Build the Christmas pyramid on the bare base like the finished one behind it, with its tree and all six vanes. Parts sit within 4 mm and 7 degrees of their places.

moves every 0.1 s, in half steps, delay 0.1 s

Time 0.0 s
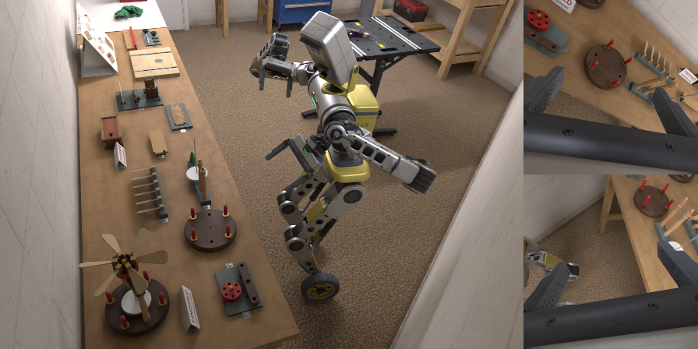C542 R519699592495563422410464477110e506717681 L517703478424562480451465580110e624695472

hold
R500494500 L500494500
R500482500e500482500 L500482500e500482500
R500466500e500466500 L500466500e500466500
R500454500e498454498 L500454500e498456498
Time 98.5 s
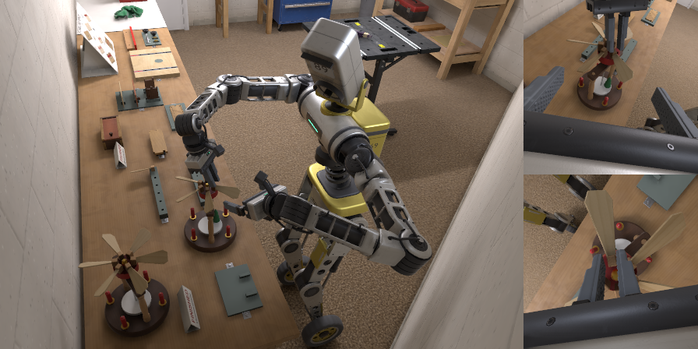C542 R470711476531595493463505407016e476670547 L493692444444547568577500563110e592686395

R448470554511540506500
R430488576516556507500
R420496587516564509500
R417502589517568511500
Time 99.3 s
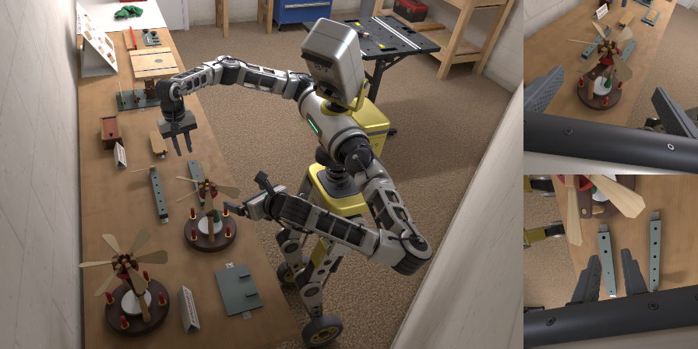C542 R442705505514599492408510463026e473664569 L493692444444547568577500563110e592686395

R432560574506572511500
R435570571503572512500
R437578569501572512500e500524547
R439582568498570511500
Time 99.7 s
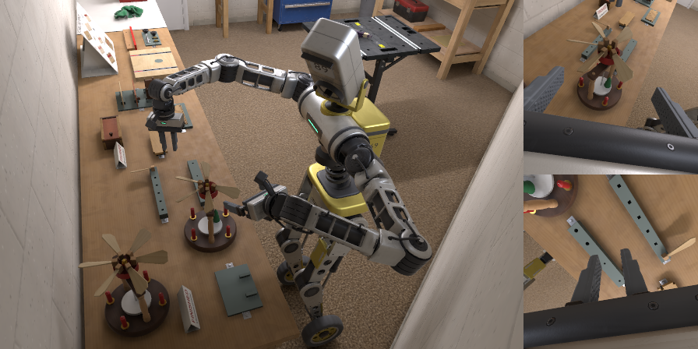C542 R426717521502600492401503515026e472668580 L493692444444547568577500563110e592686395

R438582566496570509500
R438582566496572509500
R438582566494572511500
R440580566492568512500
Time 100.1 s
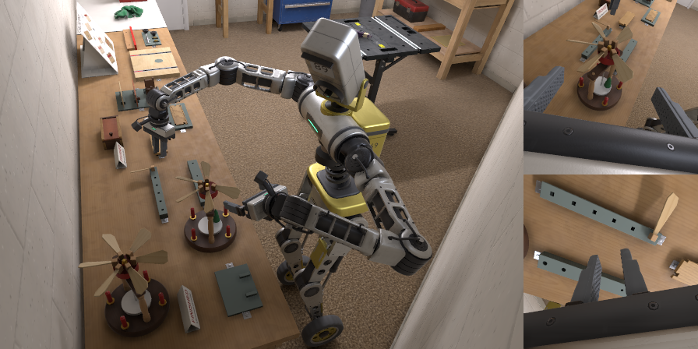C542 R413735536491599492423498563026e472675587 L493692444444547568577500563110e592686395

R445578561490562510500
R455572548490550508500
R470564533493534506500
R483556516497520503500
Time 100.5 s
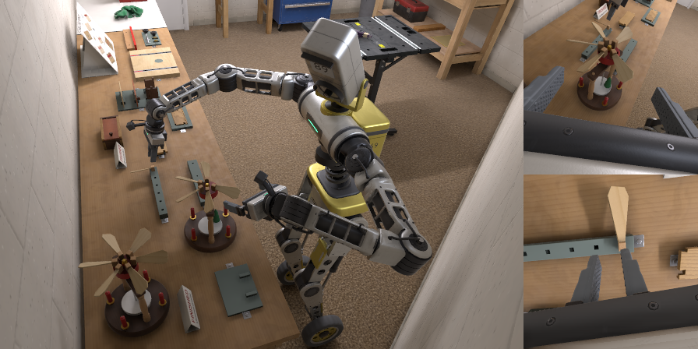C542 R400753549480598492461500592026e472686590 L493692444444547568577500563110e592686395

R493548506498508502500
R498538500
R500526500
R502514500
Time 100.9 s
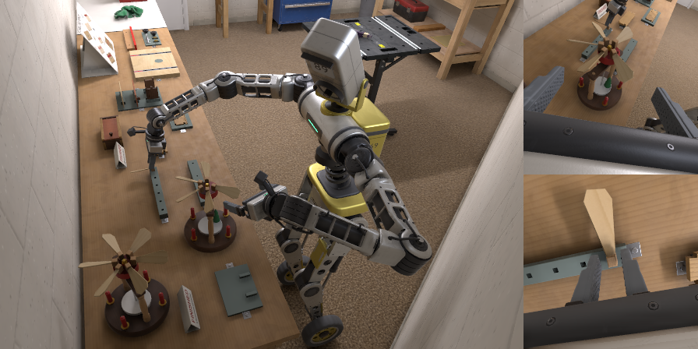C542 R399763551478597492467500594026e472691588 L493692444444547568577500563110e592686395

hold
R500502500
hold
R500500498
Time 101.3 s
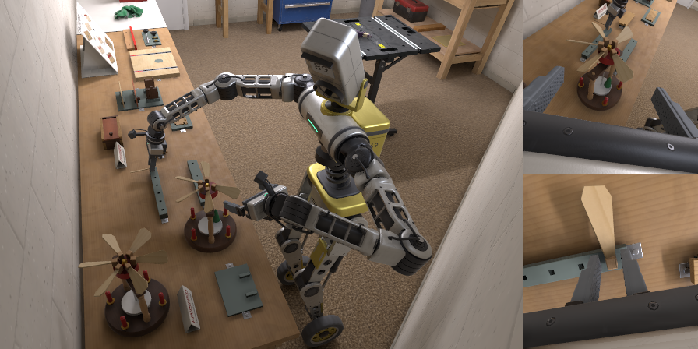C542 R399764551478597492467500594026e472691588 L493692444444547568577500563110e592686395

hold
hold
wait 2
R498500500500500500474
hold
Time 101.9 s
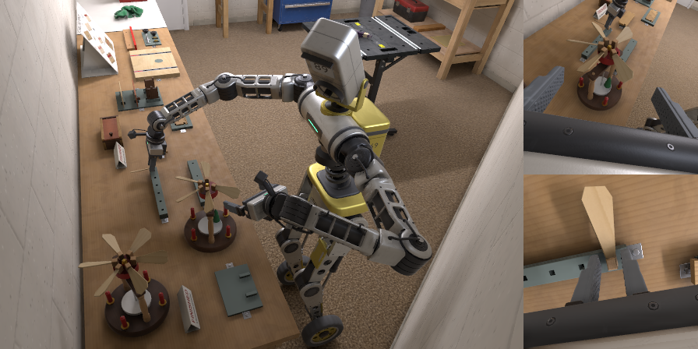C542 R399764551478597492467500594025e472691587 L493692444444547568577500563110e592686395

R500500500
hold
R500494500
R500480500
R503460497502496500500
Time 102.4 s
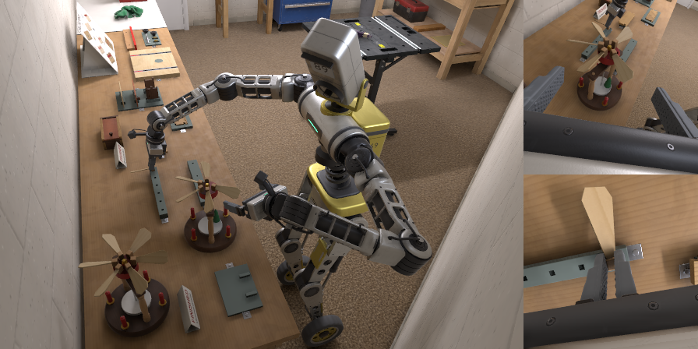C542 R399764551478597492467500594011e472691587 L493692444444547568577500563110e592686395

R509444492504488499500
R519434482509470496500
R532430467515446495500
R541428452519428494500
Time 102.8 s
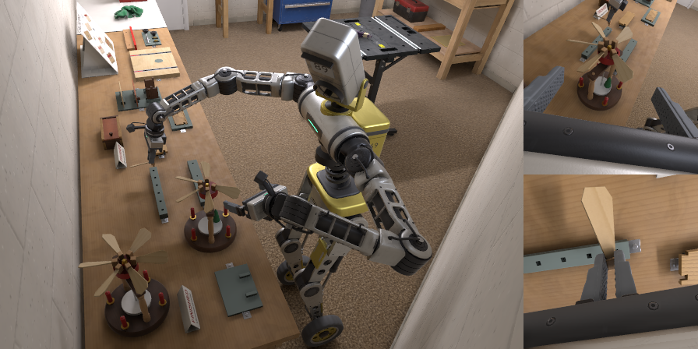C542 R401753549480598493457497590011e472685589 L493692444444547568577500563110e592686395

R546428449519420492500
R548428449518418490500e497454474
R548428449516418488500
R550426448516418488500
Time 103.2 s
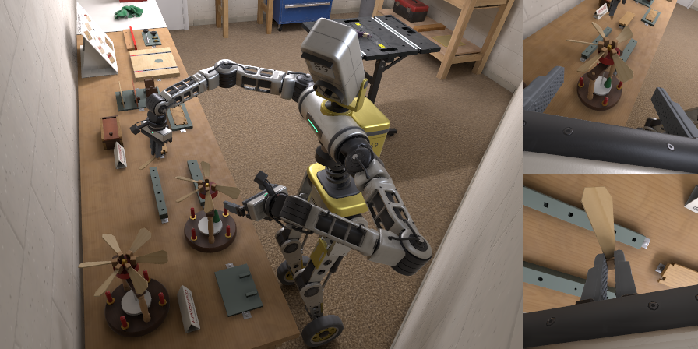C542 R410737539487599497415490552011e472676587 L493692444444547568577500563110e592686395

R550428448514416487500
R548428449511416485500
R546428449509416484500
R548428447507416484500
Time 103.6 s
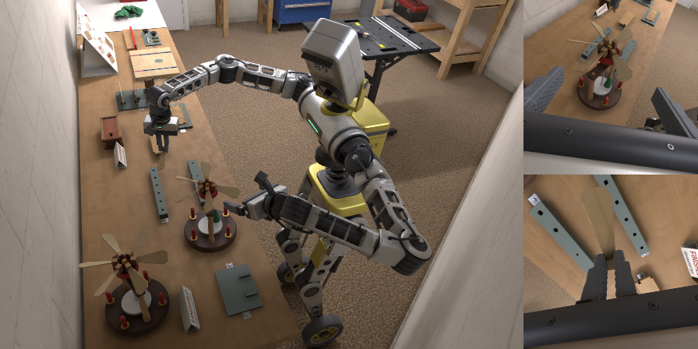C542 R422720526498600504401498484011e472666576 L493692444444547568577500563110e592686395

R550430446504418483500
R552440446502418481500
R556452445502416481500
R561468440500416482500
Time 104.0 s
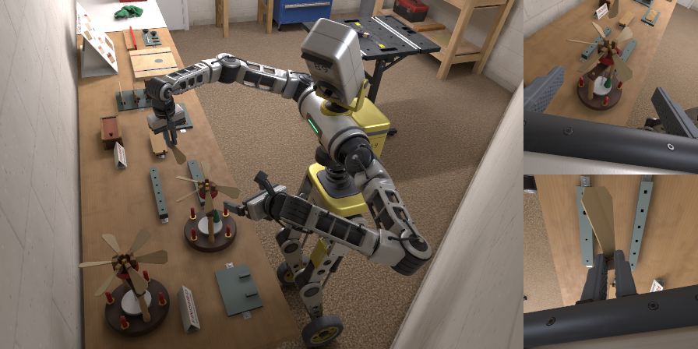C542 R432707516506600508424509436011e473662568 L493692444444547568577500563110e592686395

R564480437498418480500e513486446
R568490436495418477500e515486446
R570496434493418477500e517490443
R570500434491418475500e518496441
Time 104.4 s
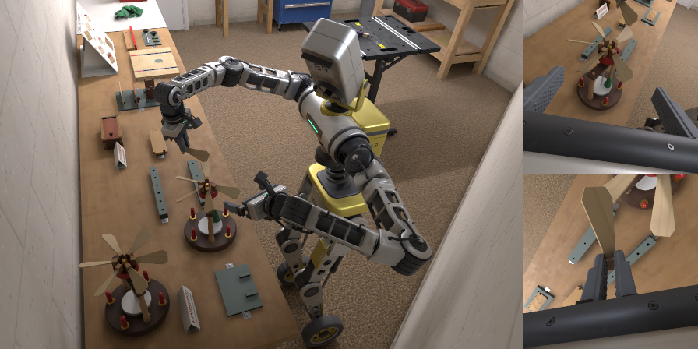C542 R446702503514598513477516404011e476659556 L493692444444547568577500563110e592686395

R570500434491418475500e522500438
R568500436489424476500e526498439
R563506442487432476500e523506444
R548516455490446482500e517514457
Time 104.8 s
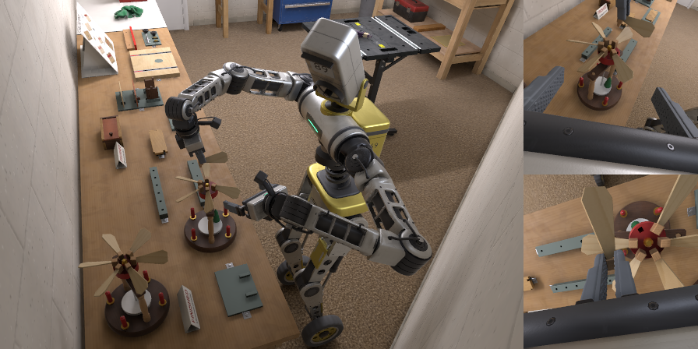C542 R461702489523596518538508408011e481659543 L493692444444547568577500563110e592686395

R531532473493466487500
R516536488497484495500
R506530499
R500518502
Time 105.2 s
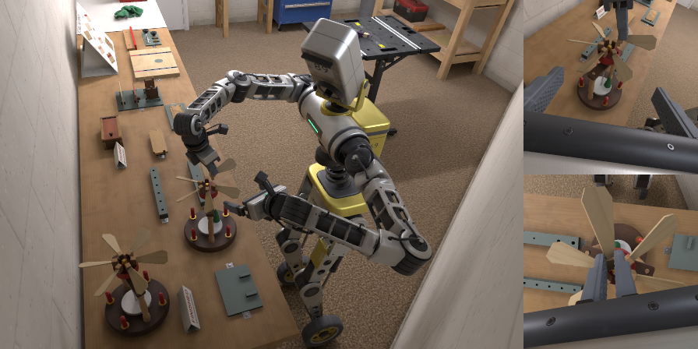C542 R469707483527594520563499422011e483662537 L493692444444547568577500563110e592686395

hold
R500500500500500500500
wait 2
R500506500
R500512500498498500500
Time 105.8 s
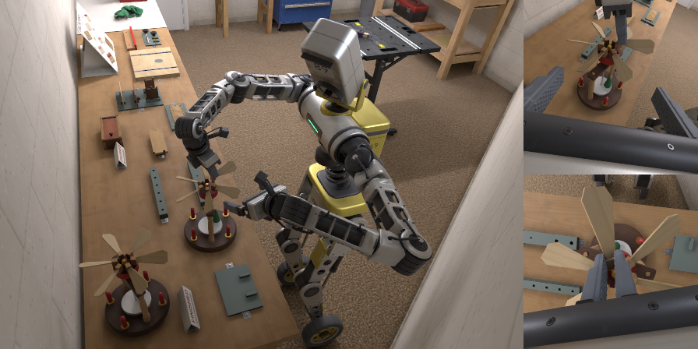C542 R469709483527594520563499422011e482663538 L493692444444547568577500563110e592686395

R500512500
R500510500500500500500
R500510500
R500510500
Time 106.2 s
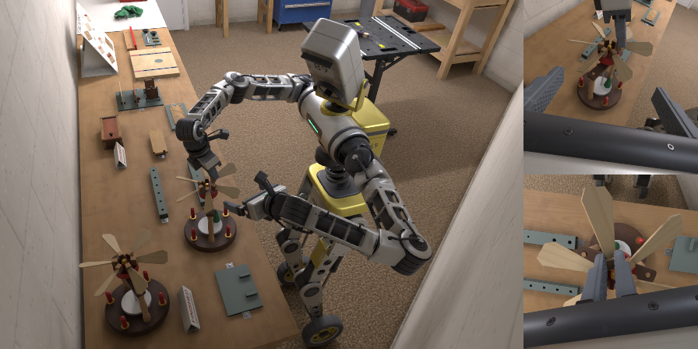C542 R469712483527594520563498423011e482664539 L493692444444547568577500563110e592686395

R500512502
R500514502
R502512502497500505500
R502508502494500509500
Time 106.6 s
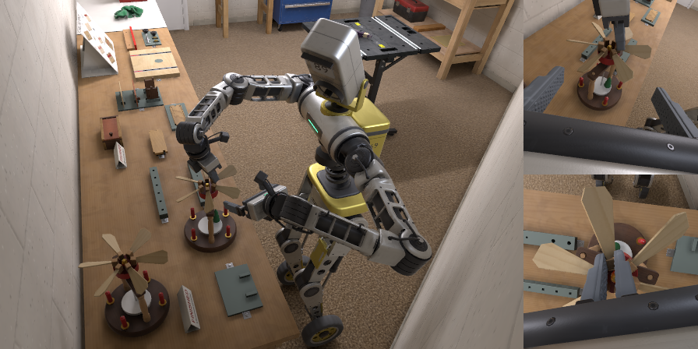C542 R469715483526594520563498423011e481665540 L493692444444547568577500563110e592686395

R505504503492500512500
R505502503492500512500
R504502501496500509500
R502500500
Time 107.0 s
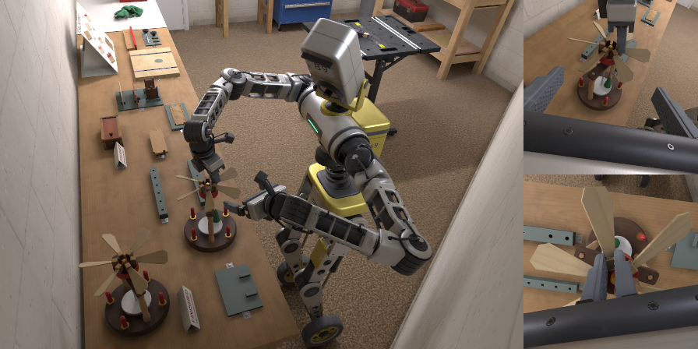C542 R470716484519597515563500423011e479663545 L493692444444547568577500563110e592686395

hold
hold
hold
R500500500498500500510
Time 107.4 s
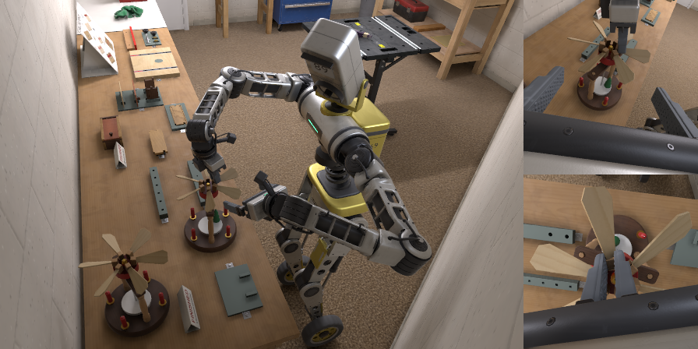C542 R470716484517597515563500423011e479663546 L493692444444547568577500563110e592686395

R500500500498500500505
hold
hold
R500496500
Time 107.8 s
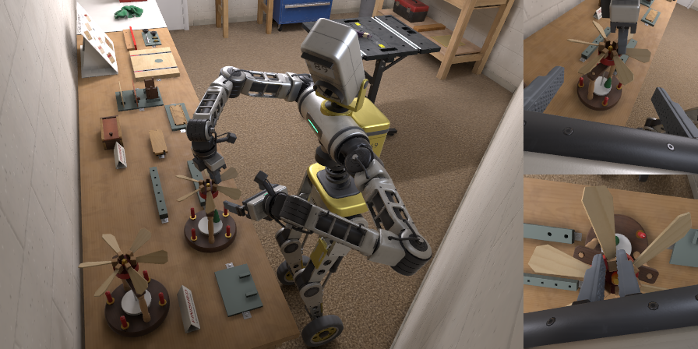C542 R470716484517598514563500423016e479663546 L493692444444547568577500563110e592686395

R500484500
R500468502
R498452511502508502500
R495446526503522505540
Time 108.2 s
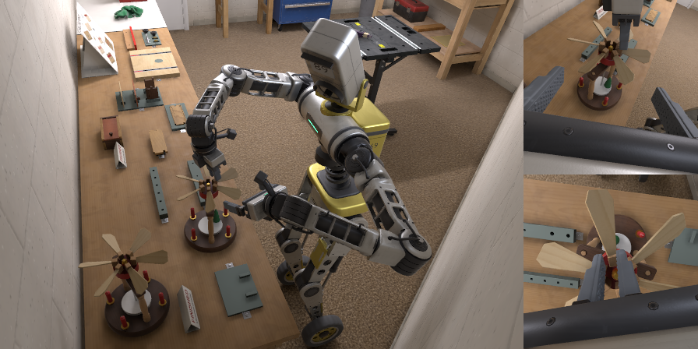C542 R470711484517598514563500422016e479661546 L493692444444547568577500563110e592686395

R489456552505546513540
R484470577506566519523e492458588
R479478592505580522500e498456605
R478482597502588520500e505462609
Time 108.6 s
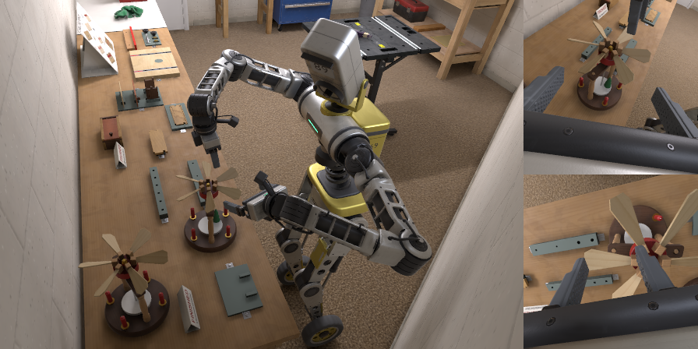C542 R467702497511599511529508405059e478654557 L493692444444547568577500563110e592686395

R478484599500590520500e511468608
R480484598500590518500e518474605
R480484596497588517500e525480599
R480484590497582515500e527486590
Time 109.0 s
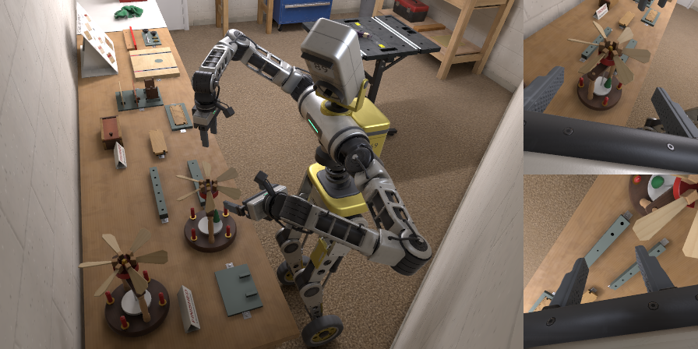C542 R462698520501600505455505411059e481646586 L493692444444547568577500563110e592686395

R486488566497562513500e524490566
R491492543498540509500
R496496519498518502500
R497500507500506500500
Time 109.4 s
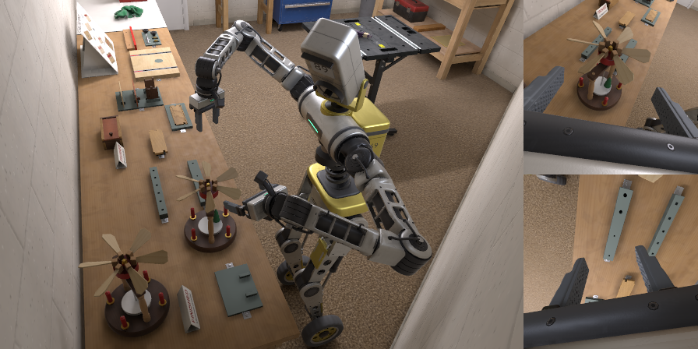C542 R460697530496600503429500430059e485644596 L493692444444547568577500563110e592686395

hold
hold
hold
hold
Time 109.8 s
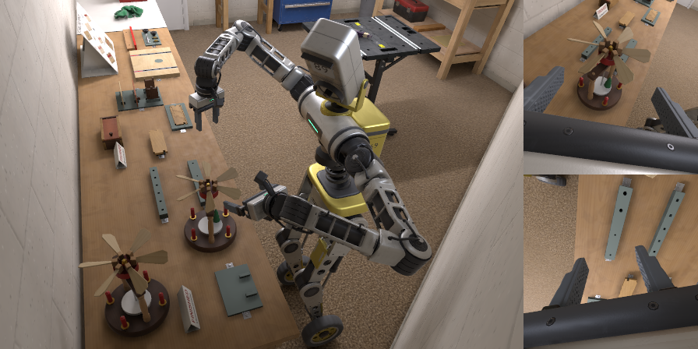C542 R459697531496600503428500430059e485645597 L493692444444547568577500563110e592686395

hold
hold
hold
hold
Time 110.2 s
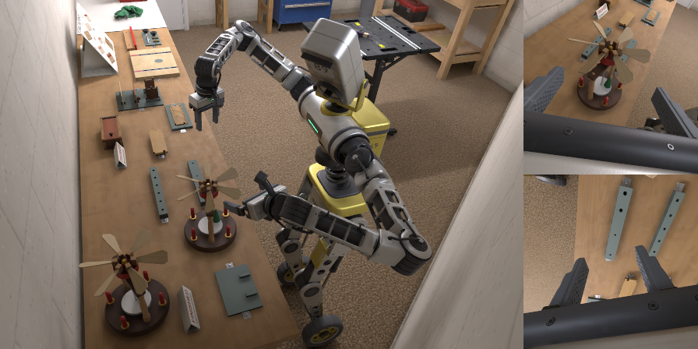C542 R459697531496600503428500430059e485645597 L493692444444547568577500563110e592686395

hold
hold
hold
hold
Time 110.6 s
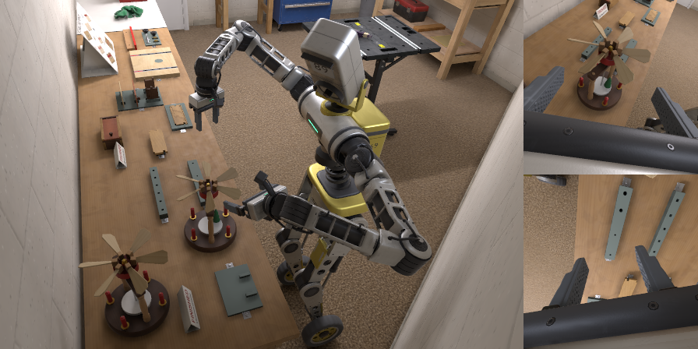C542 R459697531496600503428500430059e485645597 L493692444444547568577500563110e592686395

done
